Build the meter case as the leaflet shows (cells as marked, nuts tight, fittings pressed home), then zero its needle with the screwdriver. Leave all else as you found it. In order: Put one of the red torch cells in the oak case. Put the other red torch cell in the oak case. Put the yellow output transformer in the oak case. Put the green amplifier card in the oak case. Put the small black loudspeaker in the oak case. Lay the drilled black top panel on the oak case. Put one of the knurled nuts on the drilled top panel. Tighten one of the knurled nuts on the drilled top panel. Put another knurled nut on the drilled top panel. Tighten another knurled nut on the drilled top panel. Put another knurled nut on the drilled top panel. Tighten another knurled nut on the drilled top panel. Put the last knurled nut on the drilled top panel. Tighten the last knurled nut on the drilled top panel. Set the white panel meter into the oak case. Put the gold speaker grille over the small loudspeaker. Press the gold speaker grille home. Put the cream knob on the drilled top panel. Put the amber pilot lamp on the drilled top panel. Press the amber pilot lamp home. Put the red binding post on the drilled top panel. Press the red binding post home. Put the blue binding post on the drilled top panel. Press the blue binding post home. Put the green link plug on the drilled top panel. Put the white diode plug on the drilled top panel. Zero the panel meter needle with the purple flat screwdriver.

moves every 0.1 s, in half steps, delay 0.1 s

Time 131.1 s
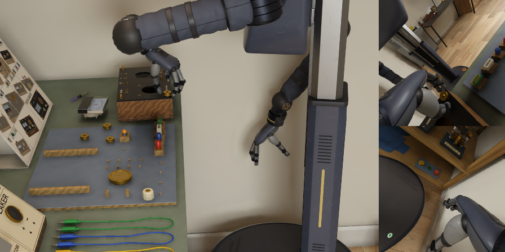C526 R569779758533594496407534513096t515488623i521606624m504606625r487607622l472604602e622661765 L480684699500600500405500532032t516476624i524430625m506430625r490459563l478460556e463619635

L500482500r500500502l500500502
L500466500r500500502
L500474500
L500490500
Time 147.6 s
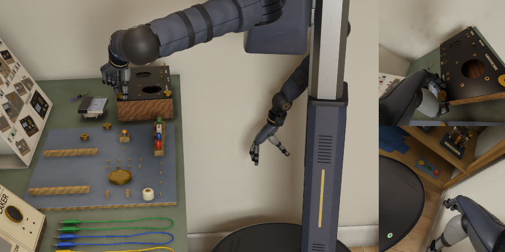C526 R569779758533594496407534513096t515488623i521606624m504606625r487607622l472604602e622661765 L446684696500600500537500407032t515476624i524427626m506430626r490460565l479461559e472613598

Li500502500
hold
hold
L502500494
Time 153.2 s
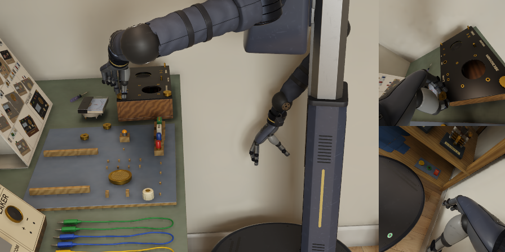C526 R569779758533594496407534513096t515488623i521606624m504606625r487607622l472604602e622660765 L446684697500600500537500407016t515468624i524439626m506435626r490460565l478461559e471613599

Lt501487495i499508497m500510496
L500500500500504500500t501488496i499507498m500509497r500500497l501499497e496490505
L501500498498526499500r500500497l501499497e492474507
L500500497498548499500i498505498
L498500499500558500500t501486496i498507498r500499497l500500498
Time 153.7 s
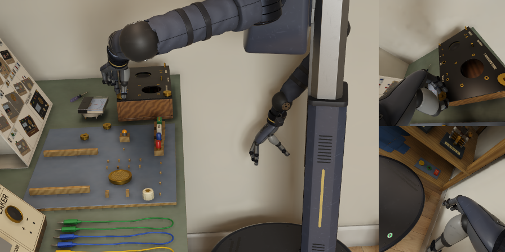C526 R569779758533594496407534513096t515488623i521606624m504606625r487607622l472604602e622660765 L446684697500600500530500405015t516468624i524440626m507436626r490460561l479460555e471611600

L498500499500566500500t500484495i498508497m499510496r500499497l500500498e498538516
L500500500500574500500t500482494i499509497m499510496e499560524
L500500500501582498500r500499498l500499498
L497500500501590498500r500499498
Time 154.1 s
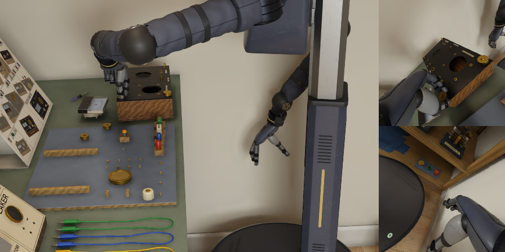C526 R569779758533594496407533513096t515488623i521606624m504606625r487607622l472604602e622660765 L446684696500600499482499402015t517468624i523440625m506437625r490459558l479460553e470616604

L499500502500596500500t499482494e474512579
L499500504500598500500
L499500504500584500500r500498499l500499499
L499498504500546500500
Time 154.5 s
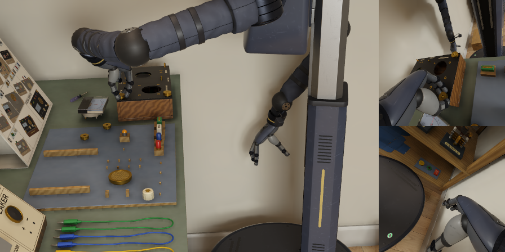C526 R569779758533594496407533513096t515488623i521606624m504606625r487607622l472604602e622661765 L445684696500600500424500435014t517469624i524441625m506438625r490458556l478459551e465620619

hold
L502500504500502500500t497481493m500508497
hold
hold
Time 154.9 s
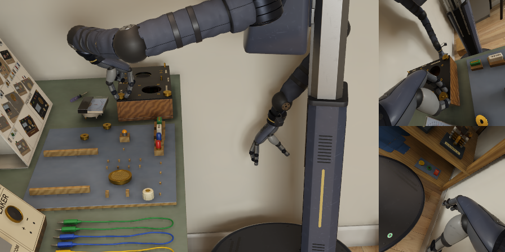C526 R569779758533594496407534513096t515488623i521606624m504606625r487607622l472604602e622661765 L445684696500600500412500452014t517469624i524441625m506438625r490457556l478458551e464621624

L501500506499522502500t497478492i498509497m500510496e494490523
L501498506499540502500t498471488i497513495m500513494
L502498507500530500500t499470487m500514494
L502500507t499468486i497515494m499515493
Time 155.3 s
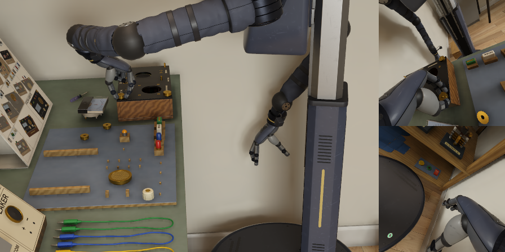C526 R569779758533594496407534513096t515488623i521606624m504606625r487607622l472604602e622661765 L445684696500600500406500466014t517469624i524441625m506438625r490457556l478458551e463620628

hold
hold
L501500508499520502500
L501498508499538502500
